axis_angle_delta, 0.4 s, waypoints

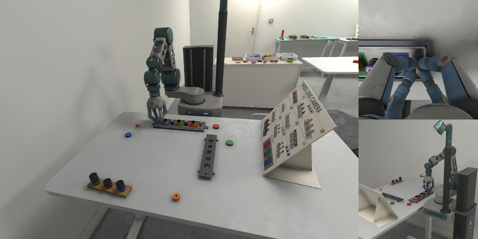R 329 -177 35, 0 0 -100, -71 -71 0, 8, tips 0 -14 157, 14 0 156, 0 13 156, -14 0 156. Base. Camera 1165 189 568, -82 -23 -52, -23 97 -7

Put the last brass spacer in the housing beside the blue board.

position: 0.1 0.0 2.0; rotation: 0.95 -0.32 -0.01 0.1; gripper: 3.9; thumb: 0.0 -2.0 0.0; index: 2.0 0.0 0.0; middle: 0.0 2.0 0.0; ring: -2.0 0.0 0.0
base: 0.0 0.0 0.0
